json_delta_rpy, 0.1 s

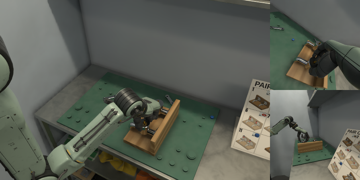R 492 -64 115, 0 0 -100, 100 9 0, 44, tips 19 24 148, 31 87 150, 8 87 150, -13 51 68. Base. Camera 7 -443 841, 56 49 -66, 64 -77 -3

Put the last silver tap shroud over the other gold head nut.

{"arm": {"grip": 0.40, "index": {"index_x": 0.1, "index_y": 1.2, "index_z": 0.1}, "middle": {"middle_x": 0.0, "middle_y": 1.3, "middle_z": 0.2}}}
